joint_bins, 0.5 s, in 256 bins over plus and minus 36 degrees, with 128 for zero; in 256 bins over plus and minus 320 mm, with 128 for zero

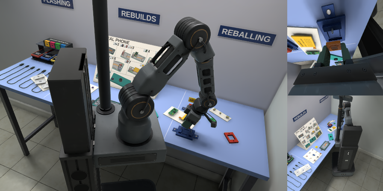R joints -13 31 128 22 38 24, 340 107 72, -30 17 -94, -51 -86 0, 33. Torso joints 558. Base. Camera -35 -636 790, 15 80 -58, 99 -15 6

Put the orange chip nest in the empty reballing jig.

128 149 124 137 113 116 82 128 128 128 128
